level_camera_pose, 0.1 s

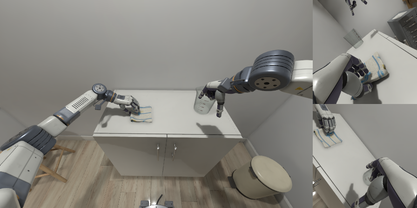R 219 319 338, 1 100 0, -34 0 94, 70, tips 15 -10 123, 16 105 124, 5 44 78, -10 39 70, -21 38 67. L -140 505 469, 37 93 0, -93 37 0, 27, tips 15 -26 124, 21 -68 125, 4 -68 125, -12 -68 121, -28 -70 109. Base. Head 0 43. Camera 580, 0 68 73, 100 0 0
R555580334501600500466500594070t500500500i500500500m500500500r500500500l500500500 L465626367537593500407537500027t500500500i500500500m500500500r500500500l500500500 B500500500 E500500

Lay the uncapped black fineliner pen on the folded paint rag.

R555580334501600500466500594071t500498500i499501500m501500497r500500497l500500495 Ll500501501
